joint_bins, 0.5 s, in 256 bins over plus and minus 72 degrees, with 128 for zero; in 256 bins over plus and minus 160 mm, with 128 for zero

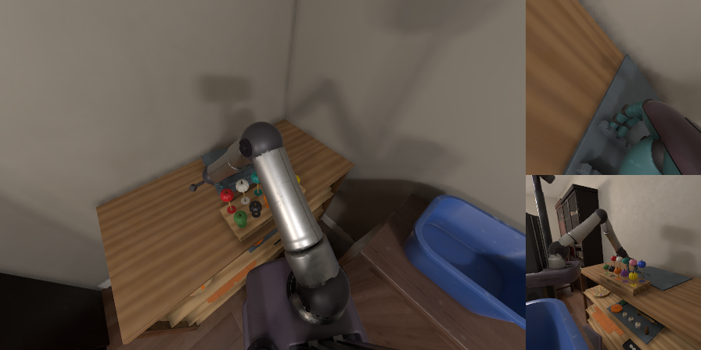R joints -20 55 19 87 -92 30 82, 602 282 26, 9 -24 -97, 93 35 0, 62, tips 15 5 125, 24 83 125, 6 83 125, -10 41 57, -22 41 52. Torso joints 638. Base. Head -8 50. Camera 19 144 759, 63 -9 -77, -14 -99 0

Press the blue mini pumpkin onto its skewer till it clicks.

135 127 126 131 119 120 129 127 127 129 127 128 128 128 128 128 128 127 129 127 128 128 128 128 128 128 128 128 128
